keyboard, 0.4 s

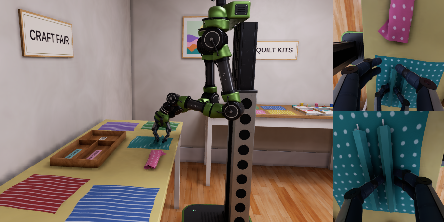R -35 506 1711, -12 99 1, 99 12 -12, 19, tips 0 -18 145, 12 18 146, -12 18 146. L -26 444 1575, 0 100 0, -99 0 12, 31, tips 0 24 145, 12 -24 146, -12 -24 146. Base. Camera 1326, 0 18 98, 100 -1 0

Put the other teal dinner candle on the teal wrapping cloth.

R> z5 thumb 0 -11 3 index 0 11 3 middle 0 11 3
